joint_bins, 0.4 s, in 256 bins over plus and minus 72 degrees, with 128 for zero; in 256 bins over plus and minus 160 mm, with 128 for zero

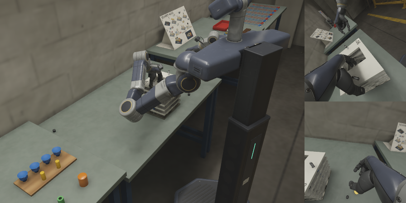R joints 66 73 -81 108 69 -61 49, 508 -180 226, 0 43 -90, 100 0 0, 19, tips 15 23 124, 15 70 126, 6 44 74, -10 40 66, -22 39 59. L joints 51 59 -66 106 79 -85 -25, 438 123 204, 0 0 -100, -36 93 0, 78, tips 15 0 125, 24 -93 126, 6 -93 126, -10 -41 61, -22 -40 56. Torso joints 603. Base. Camera -682 947 983, 68 -49 -54, -59 -81 -1

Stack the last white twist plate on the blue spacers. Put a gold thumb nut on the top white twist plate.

128 128 128 128 128 128 128 51 128 128 128 128 128 128 128 128 128 128 128 128 128 128 128 126 134 132 128 133 125 132 204 128 127 128 128 128 128 128 128 128 128 128 130 128 128 129 128 128 128 128
